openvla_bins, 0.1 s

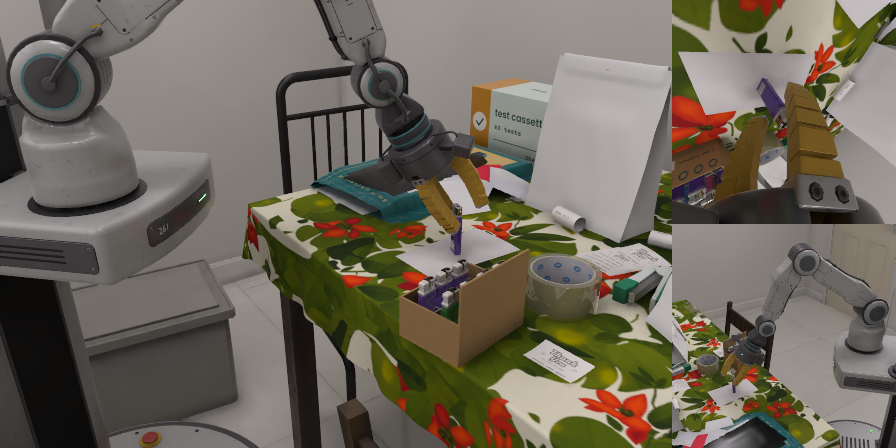R 191 -17 934, 55 73 41, 45 -68 58, 45. Camera 441, -4 -91 -41

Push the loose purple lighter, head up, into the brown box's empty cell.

128 128 128 136 143 155 111
